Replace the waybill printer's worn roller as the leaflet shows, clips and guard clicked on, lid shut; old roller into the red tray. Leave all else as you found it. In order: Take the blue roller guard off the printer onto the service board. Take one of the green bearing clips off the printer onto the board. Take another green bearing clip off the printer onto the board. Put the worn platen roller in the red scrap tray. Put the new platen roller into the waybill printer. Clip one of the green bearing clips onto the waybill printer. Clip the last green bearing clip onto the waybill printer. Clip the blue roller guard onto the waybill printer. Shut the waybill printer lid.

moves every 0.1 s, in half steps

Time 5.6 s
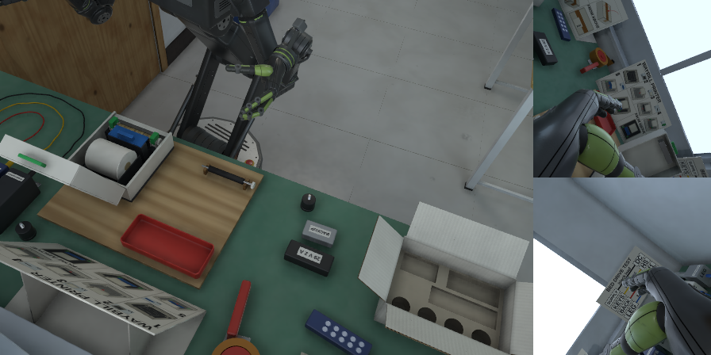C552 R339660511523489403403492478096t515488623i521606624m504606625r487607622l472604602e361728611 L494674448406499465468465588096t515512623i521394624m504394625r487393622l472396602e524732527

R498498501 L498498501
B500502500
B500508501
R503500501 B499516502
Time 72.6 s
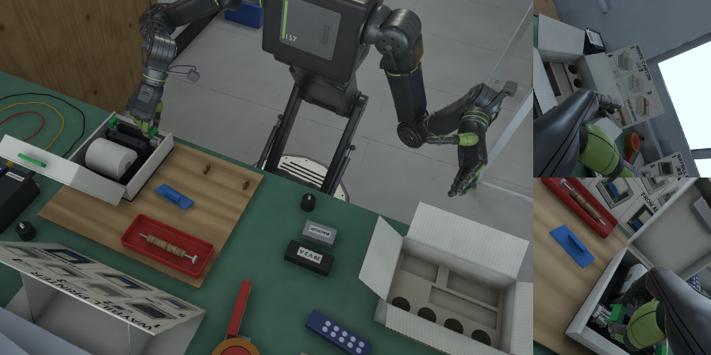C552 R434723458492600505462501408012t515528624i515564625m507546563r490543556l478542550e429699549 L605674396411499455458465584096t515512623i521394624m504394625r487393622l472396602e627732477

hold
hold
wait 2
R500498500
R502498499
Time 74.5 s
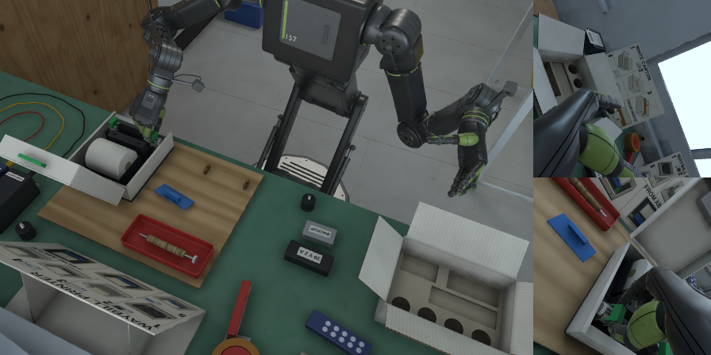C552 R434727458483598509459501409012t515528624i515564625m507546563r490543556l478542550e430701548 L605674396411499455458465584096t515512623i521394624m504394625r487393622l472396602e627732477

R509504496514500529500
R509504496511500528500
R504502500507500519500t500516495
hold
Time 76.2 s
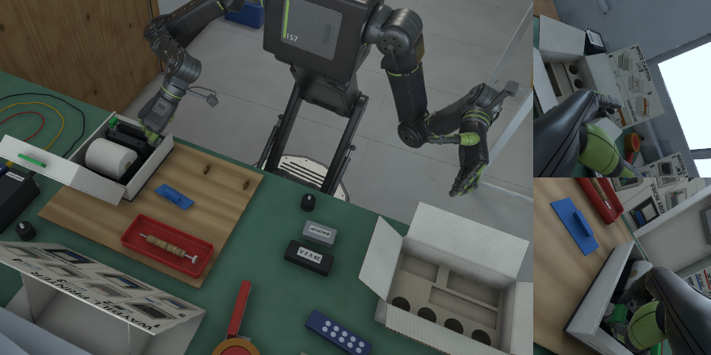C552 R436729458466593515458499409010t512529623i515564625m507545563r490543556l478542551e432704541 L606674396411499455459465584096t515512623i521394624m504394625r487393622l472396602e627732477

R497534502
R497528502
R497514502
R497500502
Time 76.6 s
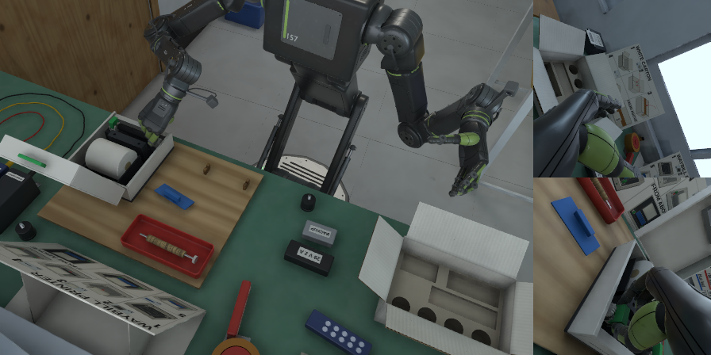C552 R436729458466593515458500409010t511529623i516563624m507545562r490543556l478542551e432705541 L605674396411499455458465584096t515512623i521394624m504394625r487393622l472396602e627732477

R497492502
R499488503e493488500
R499488503
hold
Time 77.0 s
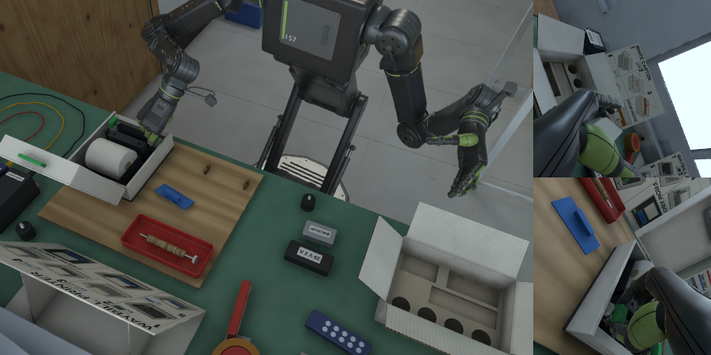C552 R435729458467593516459501409010t513528623i517563624m507545562r490543556l478542551e432703541 L605674395411499455458465584096t515512623i521394624m504394625r487393622l472396602e627732477

R501488502
hold
Rt504530488i504472487
R501490502t501511497i501490497
Rt500499500i500501500
R501492502t500497500i500503500
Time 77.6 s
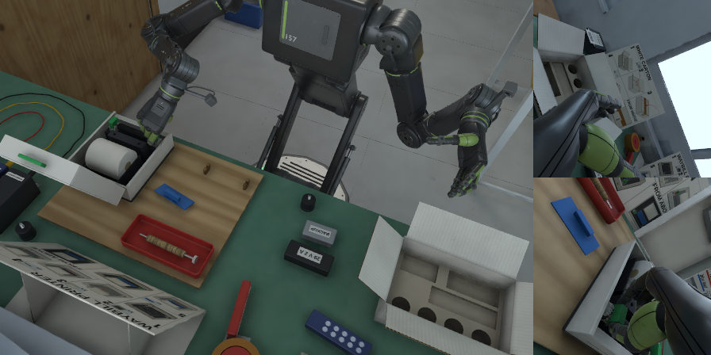C552 R435728458467593516459501409012t514527624i517565625m507545562r490543556l478542551e432703541 L605674395411499455458465584096t515512623i521394624m504394625r487393622l472396602e626732477

R501494502t499495500i500505500
Rt500493500i499508500m500499505r500498504l501498502
Rt501495500m500498507r500499504l500499502
Ri499503500m500498508r500498507l501498505
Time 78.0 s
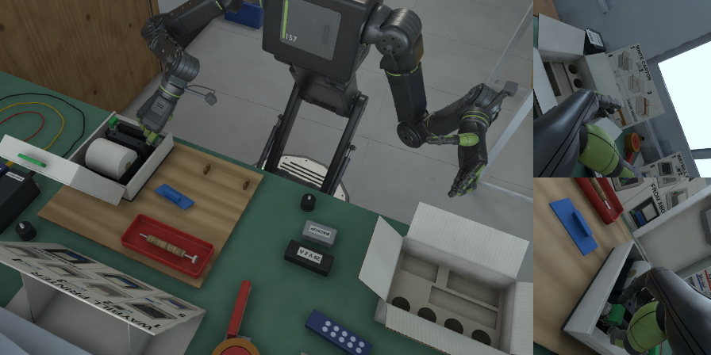C552 R435728458467593516459501409022t514521624i516572625m507543567r490541559l478540553e431703541 L605674396411499455458465584096t515512623i521394624m504394625r487393622l472396602e626732477

Rt501500501m499500506l500500504
Rm499501505r500500504l501499503
R503500501i500500501r500500502l500500502
Rr500500502l500500502
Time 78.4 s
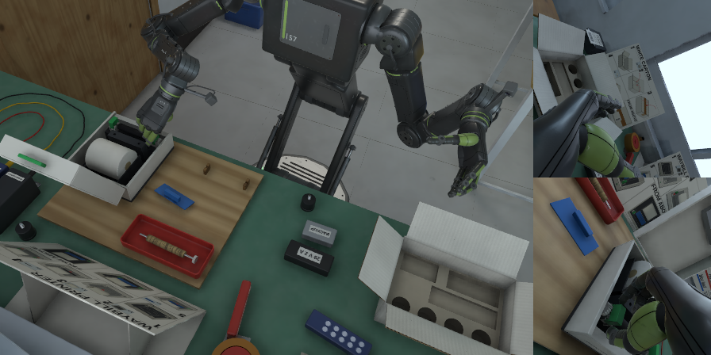C552 R435728458467593516459501409022t514521625i515573625m506543573r490541564l478539557e432703540 L605674396411499455458465584096t515512623i521394624m504394625r487393622l472396602e626732477

R501500502l500500502
Rr500500502
hold
R499488503l501500501
R499466503
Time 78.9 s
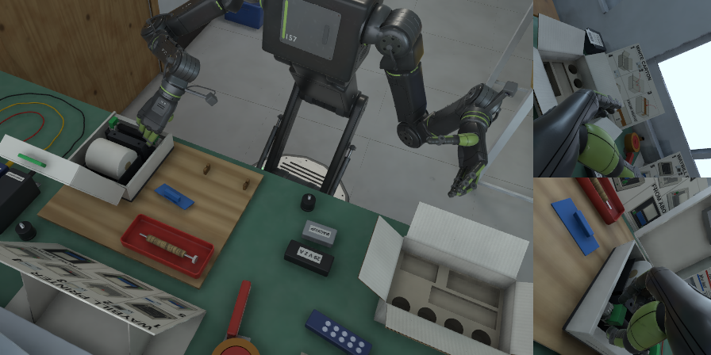C552 R436727458467593516459501409022t515521625i516573626m506543574r490541566l478539559e431703540 L605674396411499455458465584096t515512623i521394624m504394625r487393622l472396602e626732477

R504456488494500499500t500506500i499494500
R514462462487502494500
R525476439480506491500t501506500i500493500
R531488423475508490500t501506499i501493499
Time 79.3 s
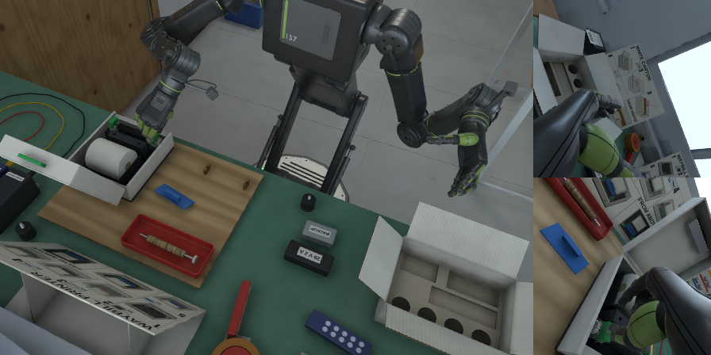C552 R439720450471595508457495410014t515526625i515568626m506543574r490541566l479539560e433703533 L605674396411499455458465584096t515512623i521394624m504394625r487393622l472396602e626732477

R536496415471510488500t502517495i503482495m500500498r500500497l500500498
R537500414469508489500t500501500i500499500m500500501r500499500l500499500
R536502415469508489500m500500501
R533504419468508487500l500500501
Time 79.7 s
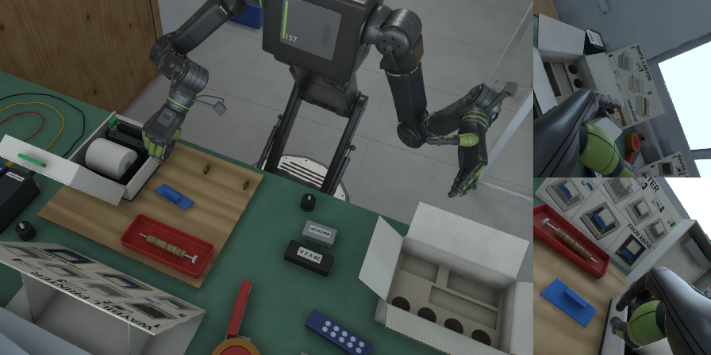C552 R447720430479597488450479416005t515532624i516561625m506543574r490540566l479539559e441709521 L605674395411499455458465584096t515512623i521394624m504394625r487393622l472396602e626732477

R527522435475506490500
R517550463485504495500t500499500e523526499
R507562486e516522514
R502556499e511518517
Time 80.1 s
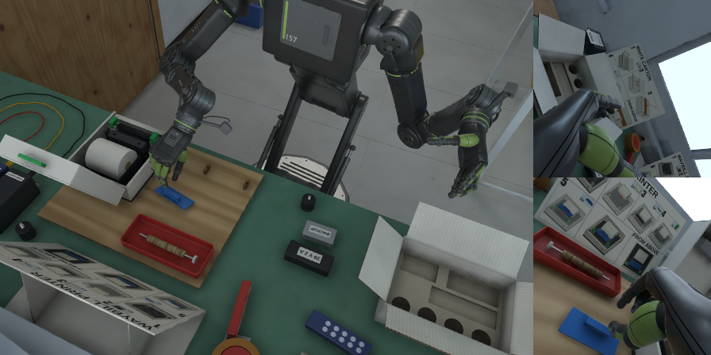C552 R451729419483596478447472420010t515529624i516564626m506544575r490540566l479539560e447715519 L605674395411499455458465584096t515512623i521394624m504394625r487393622l472396602e627732477

R499534503497500499500
R499514503
hold
R499498503
hold
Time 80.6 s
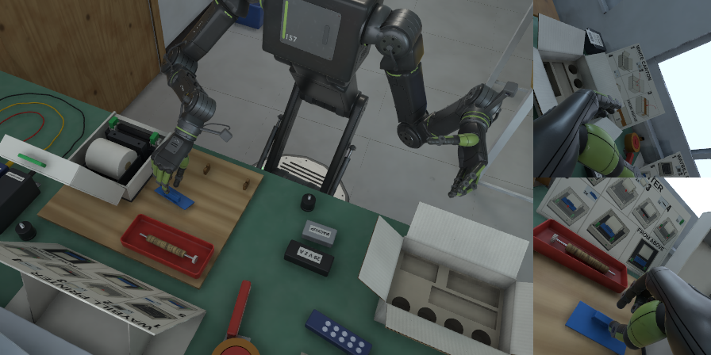C552 R451733419484596477447471420010t515529624i516564626m506544575r490540566l479539560e447716521 L605674395411499455458465584096t515512623i521394624m504394625r487393622l472396602e626732477

hold
hold
R497496502
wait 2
R499498503
hold
R499500503
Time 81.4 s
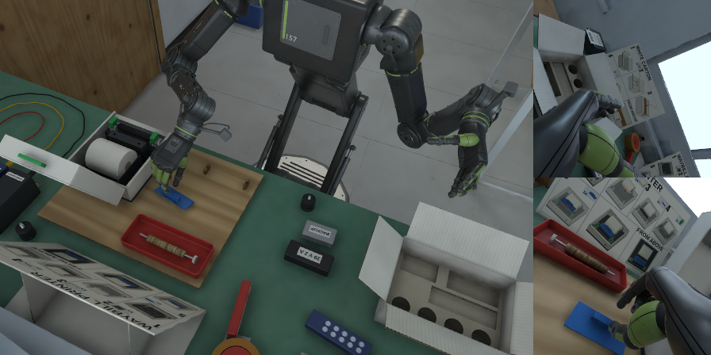C552 R451733419484596477447471420010t515529624i516564626m506544575r490540566l479539560e447716521 L605674395411499455458465584096t515512623i521394624m504394625r487393622l472396602e626732477

R499512498
R500524496502500499500
R500526496
R499524498t500505500i500494500
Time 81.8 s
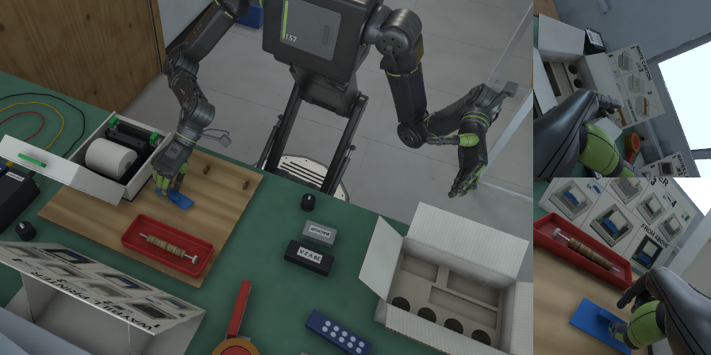C552 R451737418484596478447472420010t515529624i516564626m506544575r490540566l479539560e448717521 L605674395411499455458465584096t515512623i521394624m504394625r487393622l472396602e626732477

R498520501
R497516502t500505500i500493500
R498508501t500505500i501493500
R498502501t500499500i501494500
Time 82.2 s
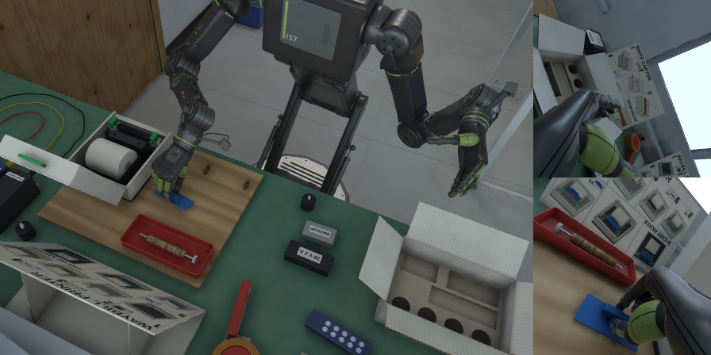C552 R451741418484596477447472420002t515534625i516558627m506544574r490540566l479539560e449718522 L605674396411499455458465584096t515512623i521394624m504394625r487393622l472396602e626732477

R498502501t500503499i501495498
Rt501508497i501492496m500500497r500501498l500500498
Rt501513496i502489495r500500497
Rm500500497l501500497
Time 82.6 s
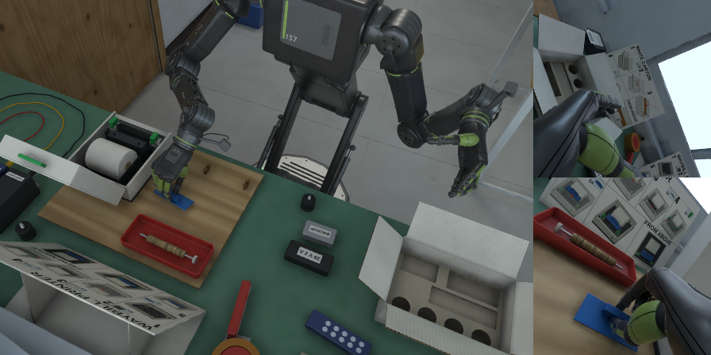C552 R451741418484596477447472420001t515534624i516557626m506544572r490540564l479539558e449718521 L605674395411499455458465584096t515512623i521394624m504394625r487393622l472396602e626732477

Rt501511497i502488496m500500497r500500497
Rm500500497r500500497l501501497
R498498501m500500497r500500497
R498478501
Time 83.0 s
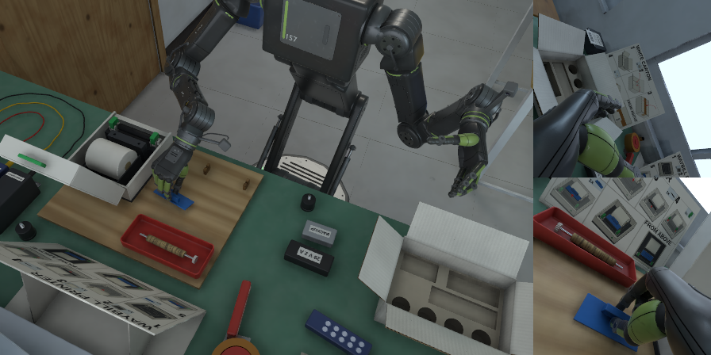C552 R451741418484596478447473420001t515534624i516556626m506544569r491540561l479540555e449718521 L605674395411499455458465584096t515512623i521394624m504394625r487393622l472396602e626732477

R498452501m500500497r500500497l500500498
R498424501
R496408505e478468476
R481408522503498498500m500500497r499501498l500501498
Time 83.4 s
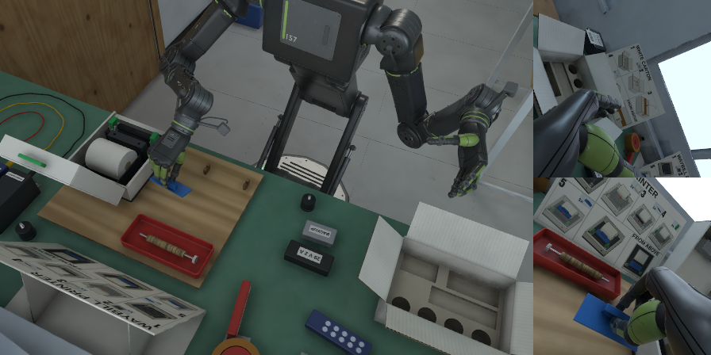C552 R450724418484596477447472420001t515534624i516556626m506544566r491540559l479540553e446714518 L605674395411499455458465584096t515512623i521394624m504394625r487393622l472396602e626732477

R462420541507496496500
R446450561510492493500
R433480574512490492500t502511497m500501498r500501499l500501499
R426494581513490491500
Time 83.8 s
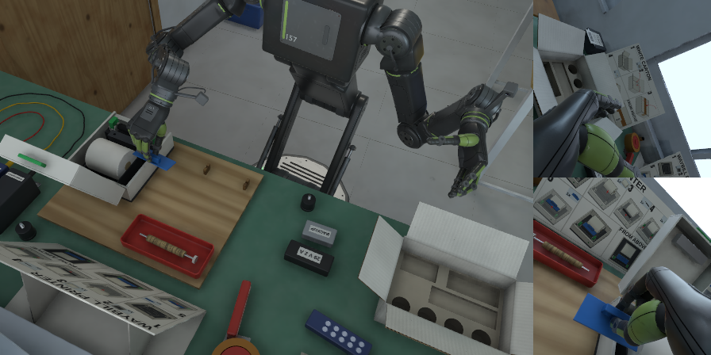C552 R437716432490598485450482415001t515534624i516556626m506545563r490541557l478542551e437707526 L605674395411499455458465584096t515512623i521394624m504394625r487393622l472396602e627732477

R428496580513490491500
R430496579515490493500r500502499
R428498577515490493500
R432504572512490492500e477458575
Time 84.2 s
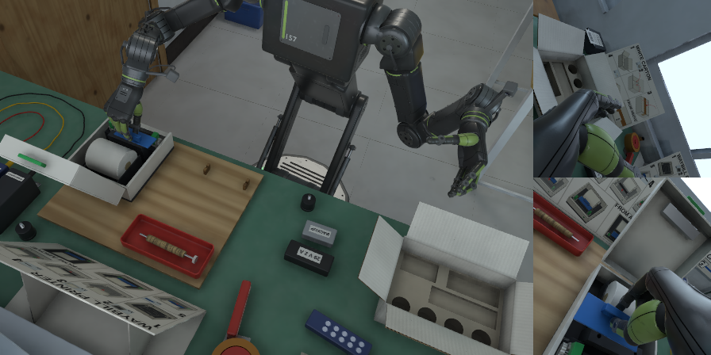C552 R422716450497600494456493410001t515534624i516556626m506545563r490543556l478542551e430700543 L605674395411499455458465584096t515512623i521394624m504394625r487393622l472396602e627732477

R441510564510492493500
R467522541507496496500
R490530514
R500522500
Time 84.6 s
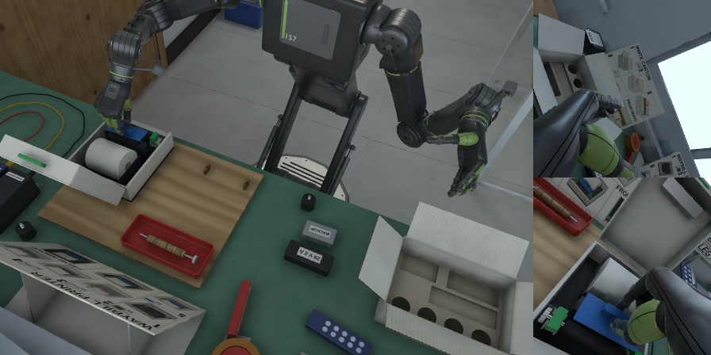C552 R416721457500600498459498409001t515534624i516556626m506545563r490543556l478542551e428696553 L605674396411499455458465584096t515512623i521394624m504394625r487393622l472396602e626732477

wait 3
R501498502
hold
hold
R503498501
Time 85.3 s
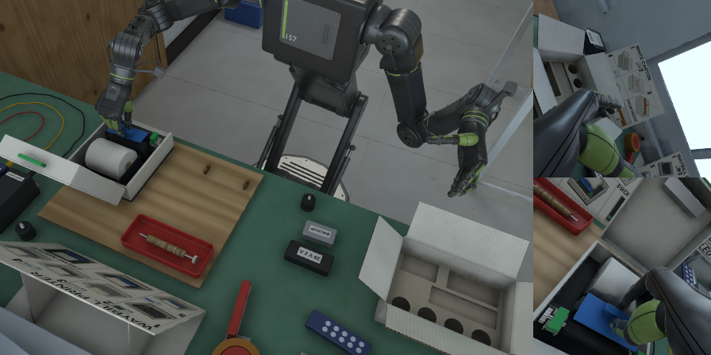C552 R416722457499600498459498409001t515534624i516556626m506545563r490543556l478542551e428696553 L605674396411499455458465584096t515512623i521394624m504394625r487393622l472396602e626732477

hold
hold
hold
R500502500503502501500
R499504498506504501500
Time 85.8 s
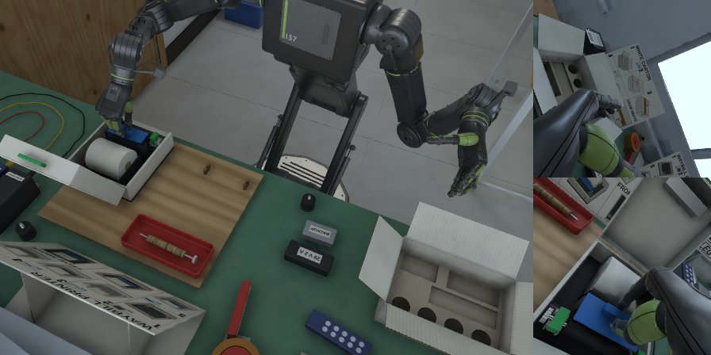C552 R416722457499600500458499409001t515534624i516556626m506545563r490543556l478542551e428696553 L605674396411499455458465584096t515512623i521394624m504394625r487393622l472396602e626732477

R499506498
R500508500
R499508503
R499506503
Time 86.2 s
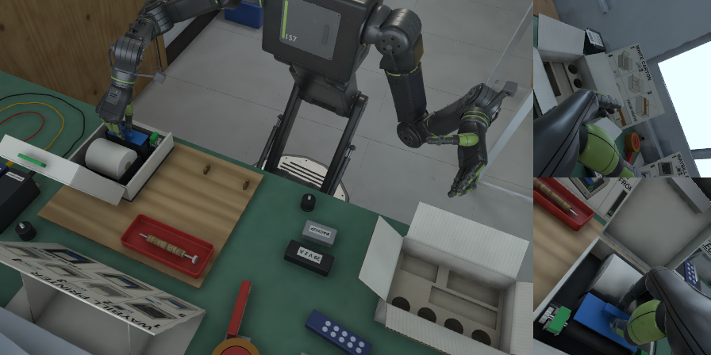C552 R416724456499600501457500410001t515534624i516556626m506545563r490543556l478542551e428697552 L605674396411499455458465584096t515512623i521394624m504394625r487393622l472396602e626732477

R501506502
R501506502
hold
hold
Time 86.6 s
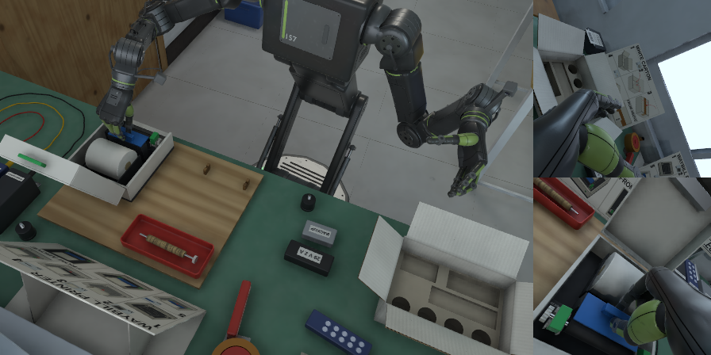C552 R416725457499600501457500410001t515534624i516556626m506545563r490543556l478542551e429697552 L605674396411499455458465584096t515512623i521394624m504394625r487393622l472396602e626732477

hold
R500504500t503521492i504480491m500500501r500500501l500500501
R500512500t505534484i507468482
R501518502t505539479i508463477
R501526502t505539479i508462477
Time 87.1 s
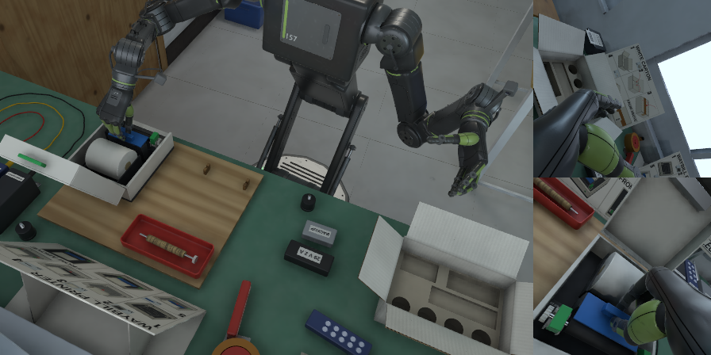C552 R416726457498600500457499410000t516535624i516556625m506545564r490543557l478542552e429698553 L605674396411499455458465584096t515512623i521394624m504394625r487393622l472396602e626732477

R501534502m500500499r500500499l500500499
R501538502i509462476
R500538500
R500536500
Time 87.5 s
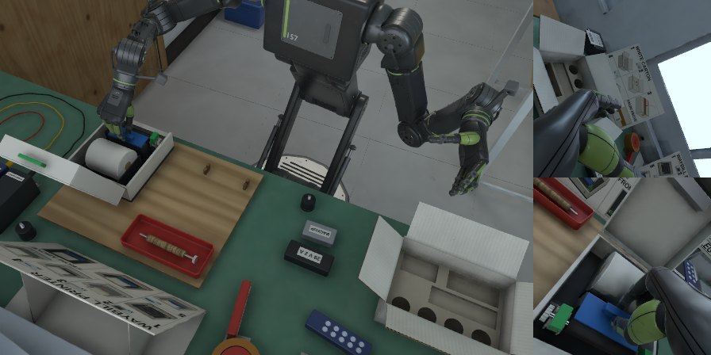C552 R416726457498600499457498410000t515536624i516556625m506545563r490543556l478542551e429698553 L606674396411499455459465584096t515512623i521394624m504394625r487393622l472396602e626732477

R500526500
R500512500
R500502500
R500492500
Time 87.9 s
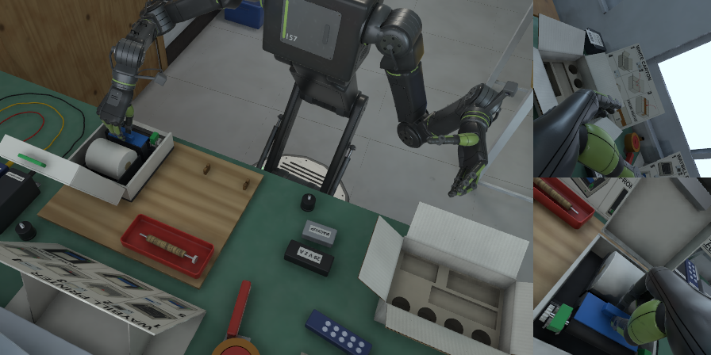C552 R416726457499600500457500410000t515536624i516556625m506545563r490543556l478542551e429698553 L605674396411499455458465584096t515512623i521394624m504394625r487393622l472396602e626732477

R502490499
hold
hold
R502492499t502521492i504479491
Rt500499500i500499500
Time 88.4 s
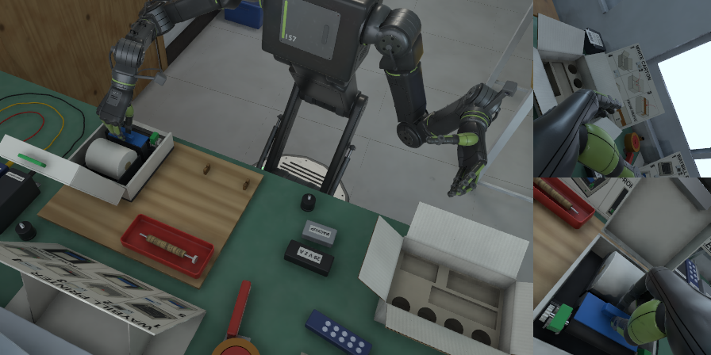C552 R416726457499600501457500410000t515535624i516556626m506545563r490543556l478542551e429698552 L605674396411499455458465584096t515512623i521394624m504394625r487393622l472396602e626732477

R500494500t500498500i500502500
Rt500497500i499504500
R501496502t500495499i499508499m500500502r500499502l500499501
Rt500495500i499508500m500498506r500497503l501497503
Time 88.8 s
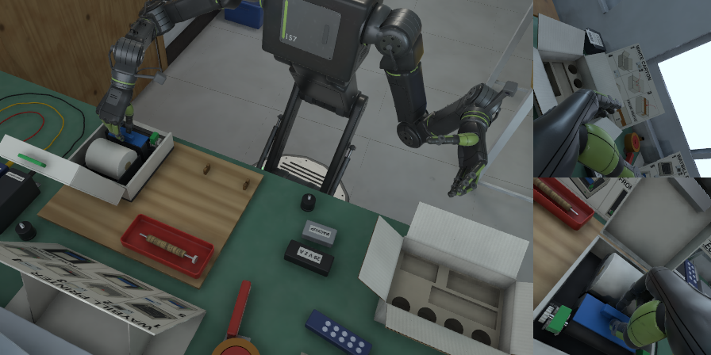C552 R416725456499600500457500410008t515530624i515562625m506545564r490542557l478541551e429697552 L605674396411499455458465584096t515512623i521394624m504394625r487393622l472396602e626732477

Rt500497500i500505500m500499504r500498506l500499504
R501496502t500495500i500506500m500499507r500499504l501499503
R500474500t500484500i500516500m500500505r500500503l501499506
R498448494498500501500t500474500i500526500m500500505r500500502
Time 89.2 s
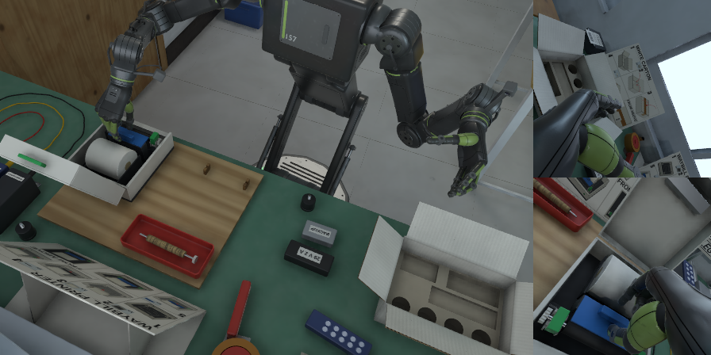C552 R415721456499600500457500410024t515520624i515574626m506543572r490540562l479539557e428697552 L605674396411499455458465584096t515512623i521394624m504394625r487393622l472396602e626732477

R490430478492500503500r500500502
R483424459485500507500t500487500m500500502r500500502
R477424446481500507500r500500502
R474426441479498509500r500500502
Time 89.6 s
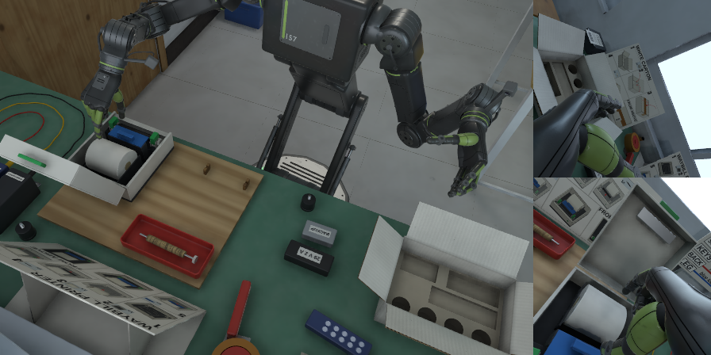C552 R411705446494599489457488410051t515502624i515591625m506544574r490540564l479539559e427694544 L605674396411499455458465584096t515512623i521394624m504394625r487393622l472396602e626732477

R473426439478498510500
R473428439478498510500
R473428439478500510500
R471428437478500510500
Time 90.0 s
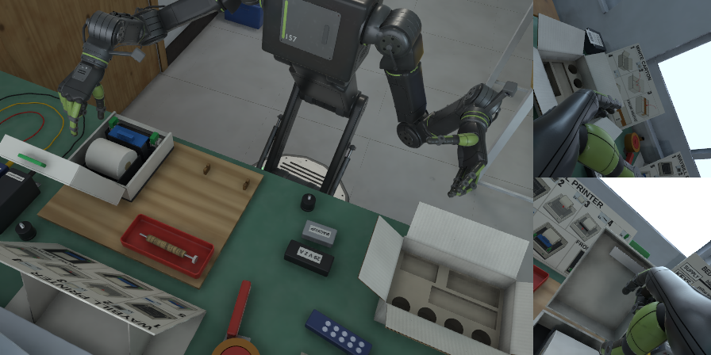C552 R405689432488596473460471413051t515502624i515592625m506544574r490540565l479539559e427691532 L605674395411499455458465584096t515512623i521394624m504394625r487393622l472396602e626732477

R472434435478500510500
R468444428478500510500
R463462421485500507500
R459478415
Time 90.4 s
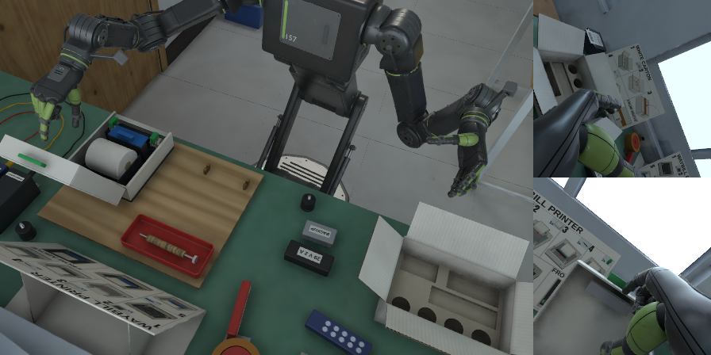C552 R397678414483591462462459417051t515502624i515592625m506544574r490540565l479539559e429687518 L605674395411499455458465584096t515512623i521394624m504394625r487393622l472396602e626732477

R460492412
R463504417498500501500
R473516439
R484526465
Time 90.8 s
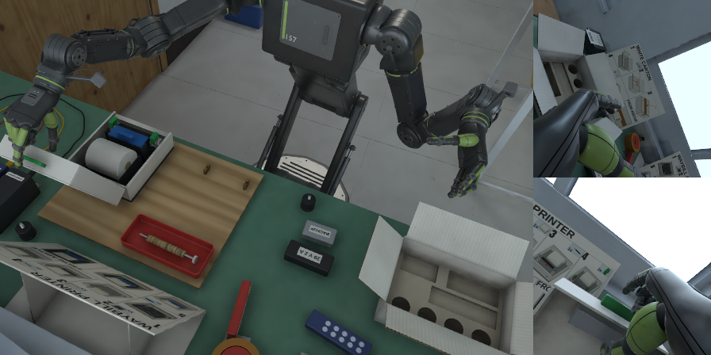C552 R390680398484591462463459417051t515502624i515592625m506544574r490540565l479539559e434678501 L605674395411499455458465584096t515512623i521394624m504394625r487393622l472396602e626732477

R496532493
R502534511
R501520513
R502506506
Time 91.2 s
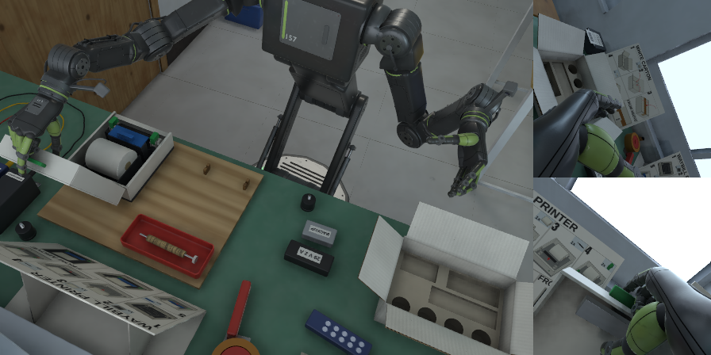C552 R390685399483591461463458417051t515502624i515592625m506544574r490540565l479539559e435682502 L605674396411499455458465584096t515512623i521394624m504394625r487393622l472396602e626732477

hold
hold
R510496515
R520490530500496500500
R524476551500492500500
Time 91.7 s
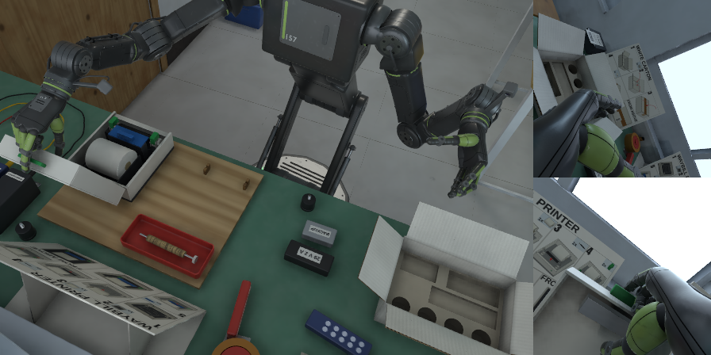C552 R392685402483591462464458417051t515502624i515592625m506544574r490540565l479539559e434684505 L605674395411499455458465584096t515512623i521394624m504394625r487393622l472396602e626732477

R525462567502490499500
R528456580502488499500i500497500
R531460585502486499500e471500569
R533468588502486499500i499496500e474502574
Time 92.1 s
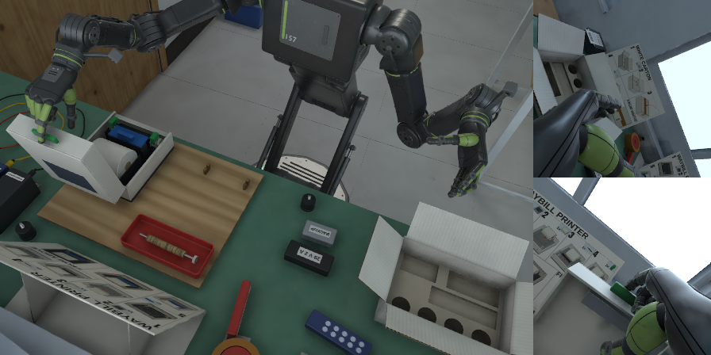C552 R398677417486591461471459414052t515502624i515594625m506544574r490540565l479539559e428685519 L605674395411499455458465584096t515512623i521394624m504394625r487393622l472396602e626732477

R534478590503486498500i499496501
R534488590503486498500
R531494589502486499500i500496501
R533504591502486499500
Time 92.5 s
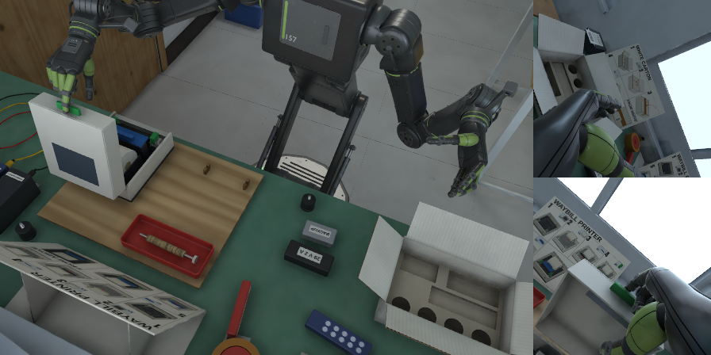C552 R405674436490592461479460411051t515502624i515593625m506544574r490540565l479539559e424687536 L605674395411499455458465584096t515512623i521394624m504394625r487393622l472396602e627732477

R533512588502488499500i500496500
R532520586503488498500i500496500
R532528586503488498500
R532534579502488499500e520508594
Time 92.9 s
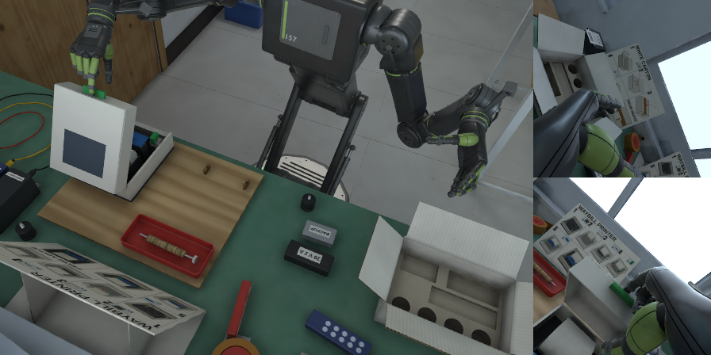C552 R412679456494592462487461409051t515502624i515591625m506544574r490540565l479539559e425687558 L605674395411499455458465584096t515512623i521394624m504394625r487393622l472396602e627732477

R531540573502490499500e532534572
R528550570502490499500i501498501e542552558
R525558567502490499500
R522566564503492498500
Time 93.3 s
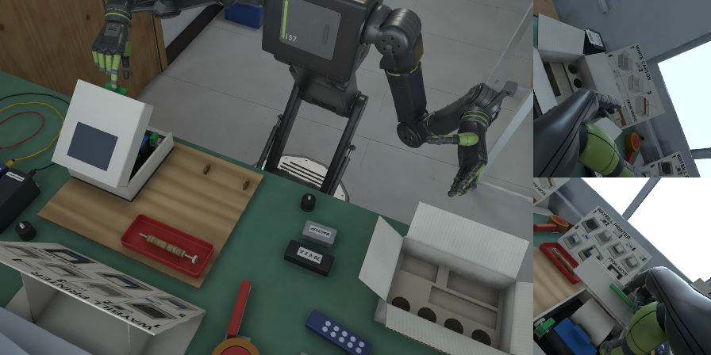C552 R419690471497592461494461408050t515502624i515591626m506544574r490540565l479539559e434697573 L605674396411499455458465584096t515512623i521394624m504394625r487393622l472396602e626732477

R521570558503492498500
R518574550502494499500i500499500
R517576544502494499500
R513568535503494501500
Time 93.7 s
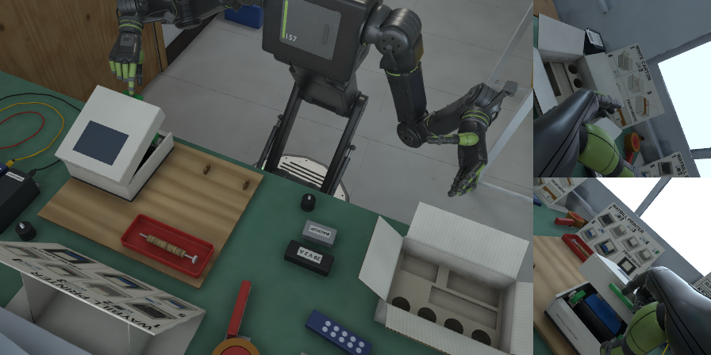C552 R423706483500592462498462408050t515502624i515590626m506544574r490540565l479539559e449711581 L605674396411499455458465584096t515512623i521394624m504394625r487393622l472396602e626732477

R508556523i500500499
R505548516i500501499
R505542511502498499500
R503532508i500501500
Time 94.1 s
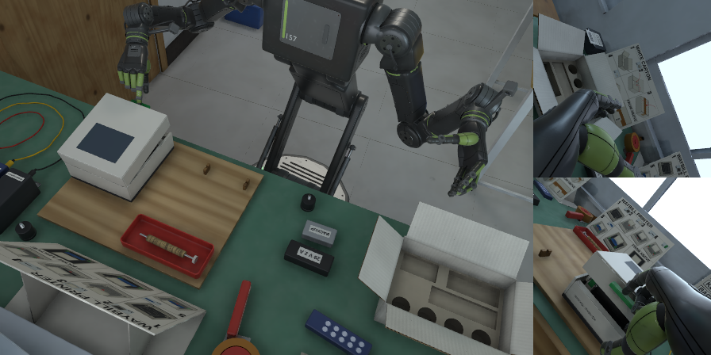C552 R425717487500593462500462407051t515502624i515591625m506544574r490540565l479539559e457715584 L605674396411499455458465584096t515512623i521394624m504394625r487393622l472396602e626732477

R503522505
R502514503
R501508502
R500504500
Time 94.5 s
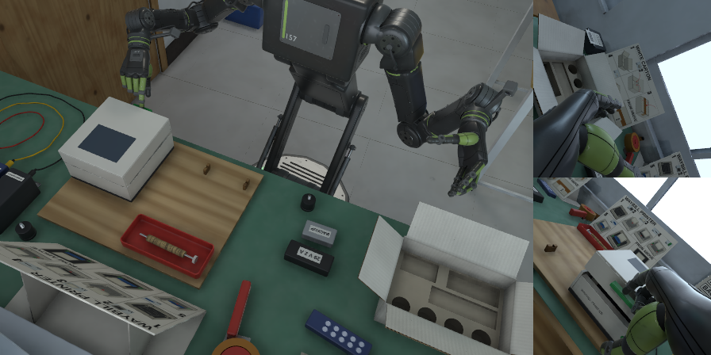C552 R425721488501593463501463407051t515502624i515592625m506544574r490540565l479539559e460717585 L605674396411499455458465584096t515512623i521394624m504394625r487393622l472396602e626732477

R500504500
R500504500
R500504500
R500504500
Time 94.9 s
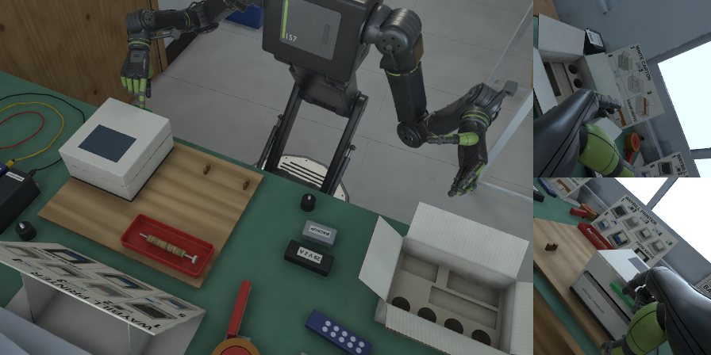C552 R425722488501593463501463407051t515502624i515592625m506544574r490540565l479539559e460717585 L605674396411499455458465584096t515512623i521394624m504394625r487393622l472396602e626732477

R500504500
R500504500
R500504500
R500504500
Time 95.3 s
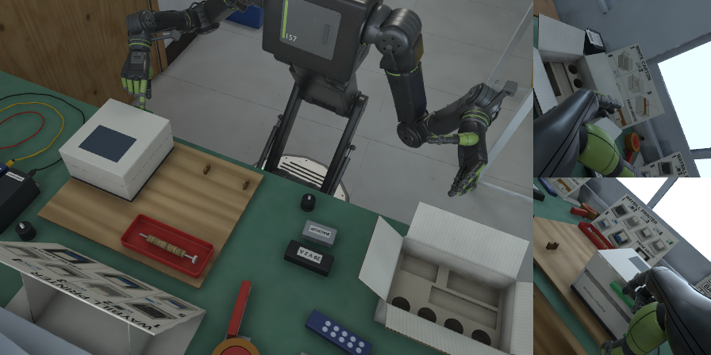C552 R425723488501593463501463407051t515502624i515592625m506544574r490540565l479539559e461717585 L605674396411499455458465584096t515512623i521394624m504394625r487393622l472396602e626732477

R500504500
hold
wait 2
R499502498
R499504498
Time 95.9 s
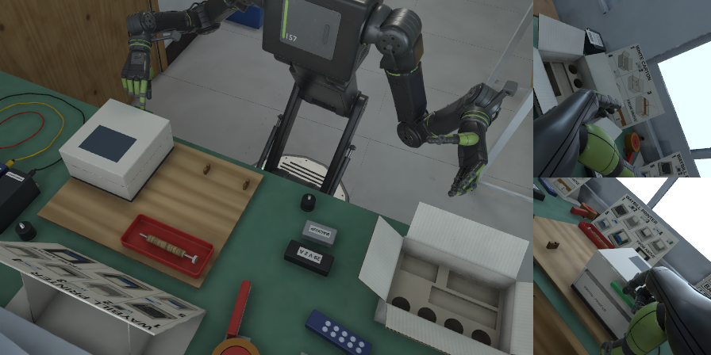C552 R425724488501593462501462407051t515502624i515592625m506544574r490540565l479539559e461718585 L605674396411499455458465584096t515512623i521394624m504394625r487393622l472396602e626732477

R500504500
R500506500i500499501
R499498498i500498501
hold
